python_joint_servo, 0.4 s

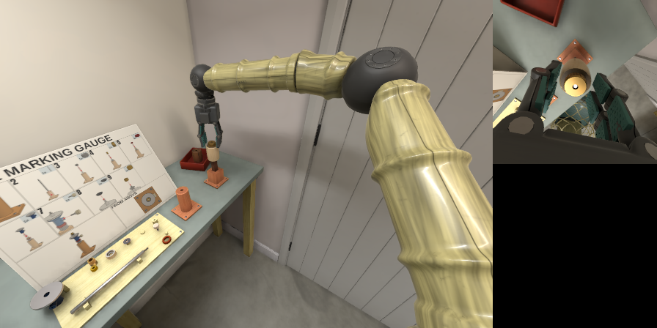R joints 121 3 69 73 125 83 63, 775 198 211, 1 0 -100, -1 -100 0, 50. Torso joints 489. Base. Camera 139 7 536, 83 6 -56, 8 -100 0
arm.servo_j([2.117, 0.048, 1.206, 1.271, 2.186, 1.449, 1.092])
arm.gripper.move(0.050)
torso.move(0.489)
base.move(0.000, 0.000, 0.000)

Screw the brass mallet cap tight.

arm.servo_j([2.043, 0.069, 1.321, 1.268, 2.075, 1.522, 0.298])
